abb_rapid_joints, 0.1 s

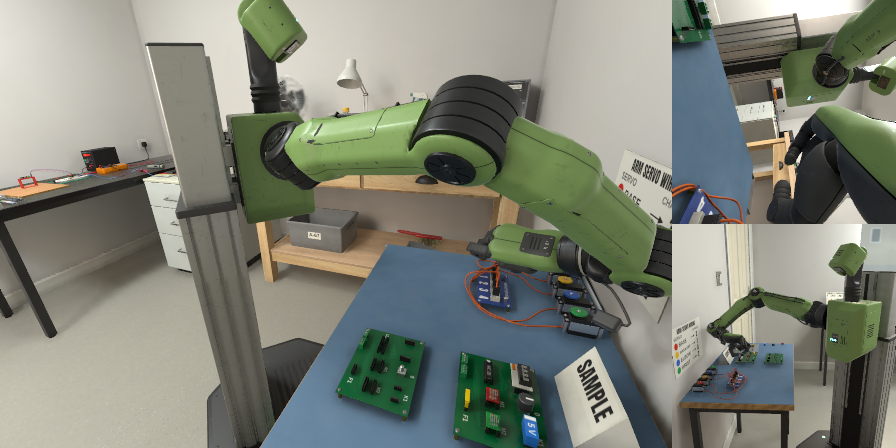R joints -44 109 75 102 -3, 358 -385 112, 31 74 -60, -73 59 35, 10, tips 17 29 106, 18 65 107, 6 43 74, -10 40 66. Torso joints 501. Base. Camera -84 -758 405, 33 87 -38, 93 -37 -5
MoveAbsJ [-43.5,109.0,75.5,102.0,-2.9], vmax, fine, tool0;
g_MoveTo 10.1;
Set_thumb [17.1,29.0,105.9];
Set_index [17.8,64.9,107.4];
Set_middle [5.9,43.3,74.1];
Set_ring [-10.2,40.3,65.7];
Set_torso [500.7];
Set_base [0.0,0.0,0.0];

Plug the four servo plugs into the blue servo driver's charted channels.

Stop;
